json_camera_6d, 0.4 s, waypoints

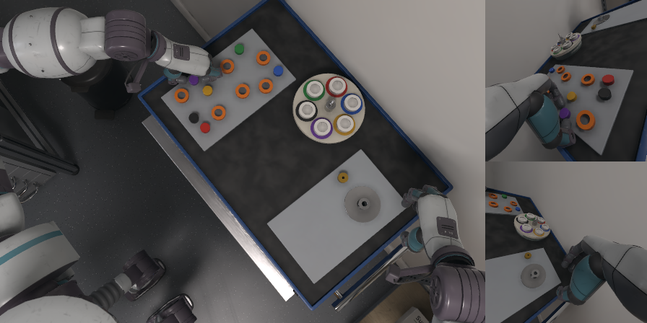R 347 122 878, 0 16 99, 27 -95 15, 46, tips 21 25 153, 34 92 155, 9 91 155. L -122 -209 1083, 0 17 99, -100 9 -2, 19, tips 24 -30 133, 26 -85 135, 8 -54 93. Base. Camera 1042, 0 -17 -99
{"right": {"position": [0.347, 0.122, 0.878], "rotation": [-0.963, -0.265, 0.046, 0.269, -0.951, 0.151], "gripper": 0.046, "thumb": [0.021, 0.025, 0.153], "index": [0.034, 0.092, 0.155], "middle": [0.009, 0.091, 0.155]}, "left": {"position": [-0.122, -0.209, 1.083], "rotation": [0.093, 0.982, -0.167, -0.996, 0.091, -0.016], "gripper": 0.019, "thumb": [0.024, -0.030, 0.133], "index": [0.026, -0.085, 0.135], "middle": [0.008, -0.054, 0.093]}, "base": [0.000, 0.000, 0.000]}

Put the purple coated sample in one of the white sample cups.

{"right": {"position": [0.347, 0.122, 0.878], "rotation": [-0.963, -0.265, 0.046, 0.269, -0.951, 0.151], "gripper": 0.047, "thumb": [0.021, 0.024, 0.153], "index": [0.034, 0.092, 0.155], "middle": [0.009, 0.091, 0.155]}, "left": {"position": [-0.122, -0.209, 1.087], "rotation": [0.093, 0.982, -0.167, -0.996, 0.092, -0.015], "gripper": 0.019, "thumb": [0.024, -0.030, 0.134], "index": [0.025, -0.086, 0.135], "middle": [0.008, -0.054, 0.093]}, "base": [0.000, 0.000, 0.000]}
